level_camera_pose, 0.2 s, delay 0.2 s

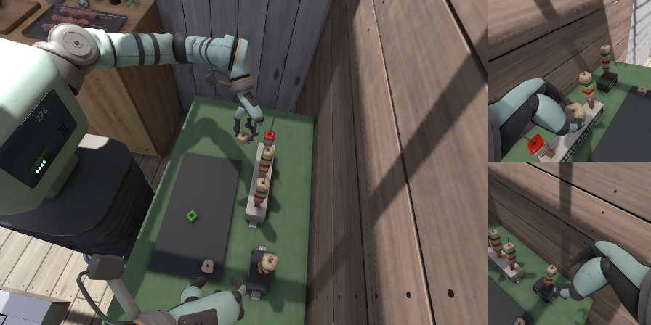R -17 378 22, -1 91 42, 100 0 1, 19, tips 13 17 104, 13 62 105, 5 36 62. L 27 510 380, -24 89 -39, -84 1 54, 12, tips 13 -22 104, 12 -57 105, 5 -37 53. Base. Camera 751, 5 86 51, 100 -6 0
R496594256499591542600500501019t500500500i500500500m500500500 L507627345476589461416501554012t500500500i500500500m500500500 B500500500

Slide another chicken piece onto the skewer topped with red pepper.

Rm500500499 L518617364486589456405500532000t500482494i504517495m500500501
